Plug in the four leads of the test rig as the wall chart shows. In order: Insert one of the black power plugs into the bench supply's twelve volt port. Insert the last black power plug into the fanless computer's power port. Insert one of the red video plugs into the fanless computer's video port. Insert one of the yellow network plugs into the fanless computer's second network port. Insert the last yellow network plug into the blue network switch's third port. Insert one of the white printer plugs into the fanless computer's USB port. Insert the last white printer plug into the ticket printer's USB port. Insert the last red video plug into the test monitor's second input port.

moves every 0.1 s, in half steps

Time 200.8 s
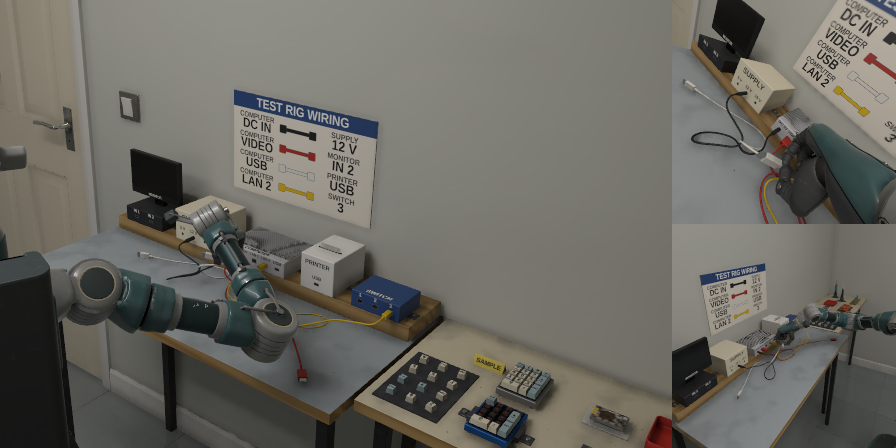C523 R441700655497598520522481596000t516540606i519552609m507545563r490543556l478541551e476686555

hold
hold
R500498496496506500500
R500498494490512503500
R501498492482522505500
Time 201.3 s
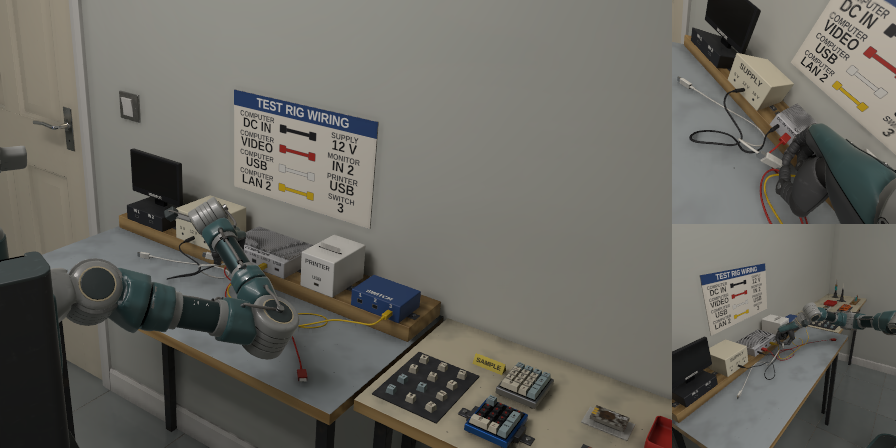C523 R441700654497599515528486595000t516540606i519552609m507545563r490543556l478541551e476685556

R503498490477532510500
R505498488471540512500
R505500486467544516500
R507500485469544518500
R509498483471544520500
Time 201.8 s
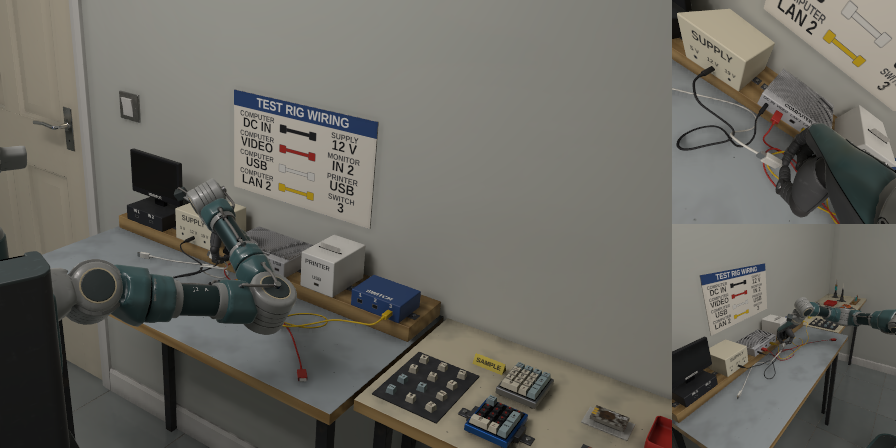C523 R442701650484598492561516577000t516540606i519552609m507545563r490543556l478541551e475677566

R509500481472544524500
R509500481474546528500e497484514
R511500481476546530500
R511500481480544529500
R511502479482544531500e502506494
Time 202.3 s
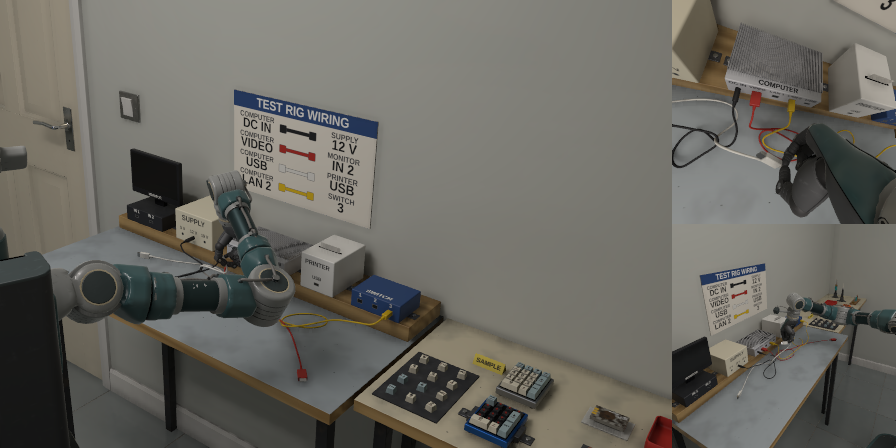C523 R444700645453587484577549541000t516540606i519552609m507545563r490543556l478541551e474675570

R510502477484544533500e507506483
R510504475486544535500e510508475
R508502477490544535500e512514467
R508502475494544534500e513520459
R508502475497544536500e509532455
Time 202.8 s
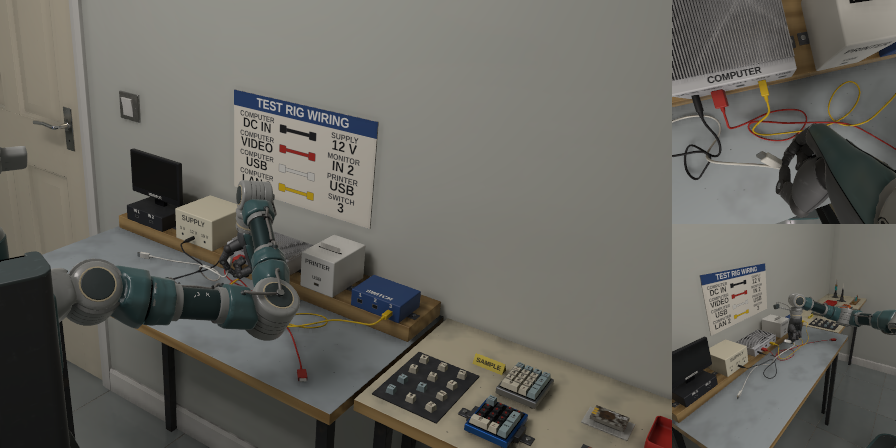C523 R445701640425566503567575504000t516540606i519552609m507545563r490543556l478541551e476678562

R508504473500546536500e505544450
R506504474502546536500e506542439
R506506474506544536500e501546434
R506508477508544535500e491556434
R511516485512544535500
